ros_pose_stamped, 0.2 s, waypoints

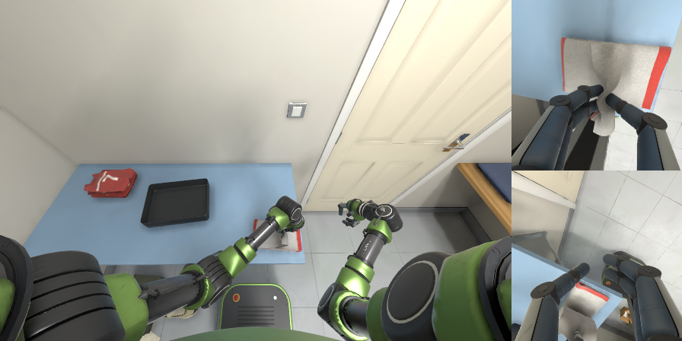R 445 -415 981, 13 5 -99, -86 -50 -14, 19, tips 0 -19 145, 12 17 146, -12 17 147. L 398 -124 944, 2 29 -96, -7 -95 -29, 1, tips 0 20 143, 12 1 145, -12 2 144. Base. Head 0 54. Camera 106 -2 1820, 59 0 -81, 0 -100 0
right_pose: {position: {x: 0.4448, y: -0.4148, z: 0.9814}, orientation: {x: -0.865, y: 0.498, z: -0.044, w: 0.054}}
right_gripper: {position: 0.0188}
right_thumb: {thumb_x: 0.0000, thumb_y: -0.0186, thumb_z: 0.1453}
right_index: {index_x: 0.0115, index_y: 0.0172, index_z: 0.1464}
right_middle: {middle_x: -0.0115, middle_y: 0.0172, middle_z: 0.1467}
left_pose: {position: {x: 0.3977, y: -0.1240, z: 0.9438}, orientation: {x: -0.988, y: 0.037, z: -0.006, w: 0.148}}
left_gripper: {position: 0.0010}
left_thumb: {thumb_x: 0.0000, thumb_y: 0.0196, thumb_z: 0.1428}
left_index: {index_x: 0.0115, index_y: 0.0007, index_z: 0.1450}
left_middle: {middle_x: -0.0115, middle_y: 0.0022, middle_z: 0.1444}
base: {forward: 0.0000, left: 0.0000, turn_left: 0.000}
head: {pan: 0.001, tilt: 0.943}

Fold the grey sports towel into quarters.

right_pose: {position: {x: 0.4454, y: -0.4143, z: 0.9811}, orientation: {x: -0.863, y: 0.501, z: -0.044, w: 0.053}}
right_gripper: {position: 0.0185}
right_thumb: {thumb_x: 0.0000, thumb_y: -0.0188, thumb_z: 0.1456}
right_index: {index_x: 0.0115, index_y: 0.0184, index_z: 0.1467}
right_middle: {middle_x: -0.0115, middle_y: 0.0176, middle_z: 0.1470}
left_pose: {position: {x: 0.3946, y: -0.1618, z: 0.9022}, orientation: {x: -0.985, y: 0.042, z: -0.007, w: 0.165}}
left_gripper: {position: 0.0000}
left_thumb: {thumb_x: 0.0000, thumb_y: -0.0040, thumb_z: 0.1319}
left_index: {index_x: 0.0115, index_y: 0.0207, index_z: 0.1330}
left_middle: {middle_x: -0.0115, middle_y: 0.0200, middle_z: 0.1339}
base: {forward: 0.0003, left: 0.0001, turn_left: 0.000}
